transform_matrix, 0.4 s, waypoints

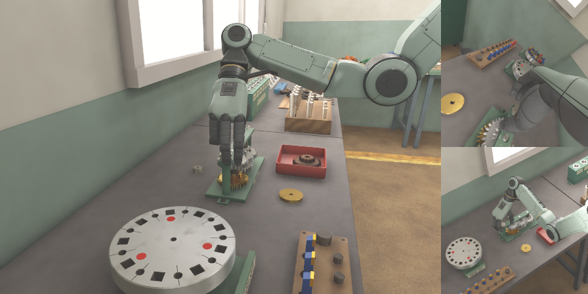R 608 145 123, 0 1 -100, -13 99 1, 59, tips 22 5 149, 31 83 150, 8 84 150, -13 48 80. Base. Camera 415 768 395, 32 -87 -37, -94 -34 -1
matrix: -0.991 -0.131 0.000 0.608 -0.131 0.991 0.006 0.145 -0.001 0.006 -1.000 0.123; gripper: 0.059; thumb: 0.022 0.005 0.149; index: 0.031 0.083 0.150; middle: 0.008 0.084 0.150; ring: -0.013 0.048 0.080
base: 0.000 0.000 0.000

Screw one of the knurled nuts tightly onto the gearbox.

matrix: -0.992 -0.129 -0.002 0.629 -0.129 0.992 0.002 0.142 0.002 0.002 -1.000 0.124; gripper: 0.036; thumb: 0.020 0.029 0.149
base: 0.000 0.000 0.002
